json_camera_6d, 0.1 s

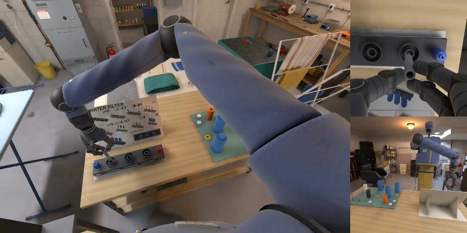R -376 175 779, 0 67 75, -97 18 -16, 5, tips 0 -16 176, 15 16 178, -15 8 177. Head -9 48. Camera 878, 0 -67 -74
{"arm": {"position": [-0.376, 0.175, 0.779], "rotation": [0.243, 0.724, -0.646, -0.970, 0.179, -0.164], "gripper": 0.005, "thumb": [0.000, -0.016, 0.176], "index": [0.015, 0.016, 0.178], "middle": [-0.015, 0.008, 0.177]}, "head": [-0.161, 0.835]}

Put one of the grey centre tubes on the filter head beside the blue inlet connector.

{"arm": {"position": [-0.377, 0.178, 0.781], "rotation": [0.243, 0.724, -0.645, -0.970, 0.176, -0.167], "gripper": 0.000, "thumb": [0.000, -0.014, 0.175], "index": [0.015, 0.012, 0.177], "middle": [-0.015, 0.007, 0.177]}, "head": [-0.160, 0.833]}
